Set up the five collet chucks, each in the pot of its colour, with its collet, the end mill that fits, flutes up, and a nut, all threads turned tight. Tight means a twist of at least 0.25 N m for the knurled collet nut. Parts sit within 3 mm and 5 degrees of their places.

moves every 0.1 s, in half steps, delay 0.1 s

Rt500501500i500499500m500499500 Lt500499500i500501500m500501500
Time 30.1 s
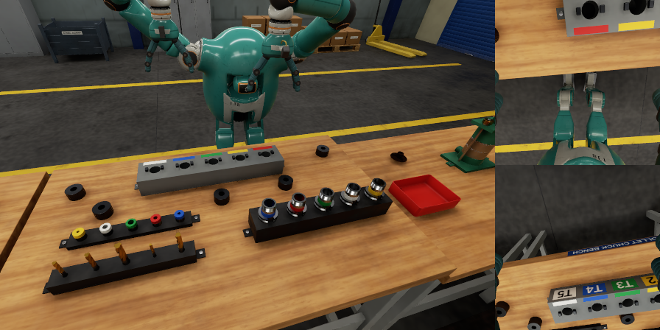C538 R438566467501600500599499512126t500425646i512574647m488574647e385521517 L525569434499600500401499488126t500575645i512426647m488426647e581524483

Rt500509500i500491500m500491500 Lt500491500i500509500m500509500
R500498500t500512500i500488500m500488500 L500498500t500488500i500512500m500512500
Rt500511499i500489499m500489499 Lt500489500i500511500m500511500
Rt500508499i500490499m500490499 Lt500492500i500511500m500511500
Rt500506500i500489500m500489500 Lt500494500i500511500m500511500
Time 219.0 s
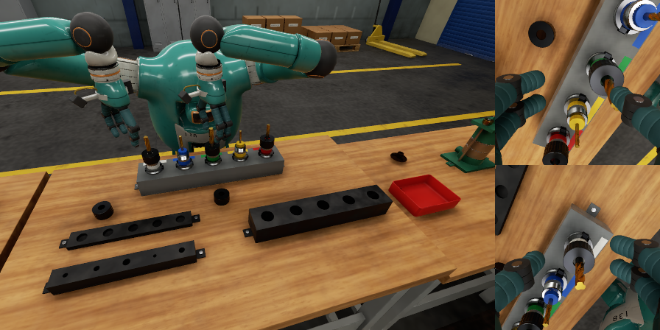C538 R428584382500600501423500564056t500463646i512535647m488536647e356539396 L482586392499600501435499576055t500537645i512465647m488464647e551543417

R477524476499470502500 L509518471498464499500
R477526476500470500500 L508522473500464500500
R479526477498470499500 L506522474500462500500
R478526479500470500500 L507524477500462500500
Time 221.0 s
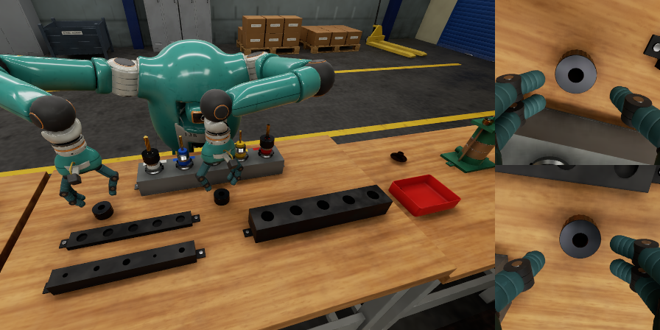C538 R407617360501600500410501456056t500463646i512535647m488536647e345552401 L487618376499600500414499448055t500537645i512465647m488464647e552554414

hold
R500500500500500500500
hold
R499502502m500499500 L500500500
R499514502 L500512500502500501500
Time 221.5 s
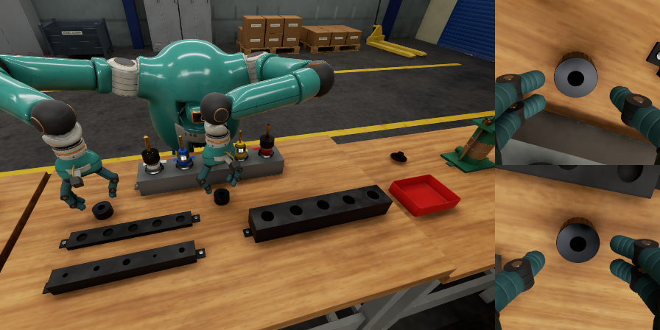C538 R407618360500600500412500453056t500463646i512535647m488536647e345553401 L487619376499600499417499445055t500537645i512465647m488464647e552555414

R499526502 L500526500
R502534501 L500536500
R502538501 L500538500
R499532502 L500534500
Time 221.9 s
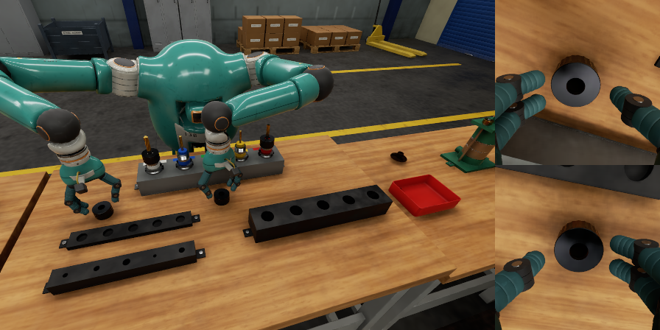C538 R407624361500600500412500453056t500463646i512535647m488536647e345554400 L487625376499600500417499445055t500537645i512465647m488464647e552557413

R500524500 L500524500
R500512500 L500512500
hold
L500500500
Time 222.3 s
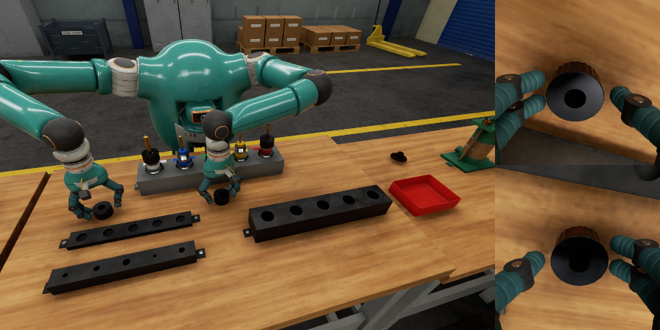C538 R407628361500600500412500453056t500463646i512535647m488536647e345556399 L487629376499600500417499445055t500537645i512465647m488464647e552560413

hold
Rt500505500i500496500m500495500 Lt500496500i500504500m500504500
Ri500495500 Lt500495500i500505500m500505500
Rt500505500i500495500m500495500 Li500505500m500505500
Rt500506500i500495500m500494500 Lt500496500i500505500m500505500
Rt500506500i500495500m500494500 Lt500496500i500505500m500505500
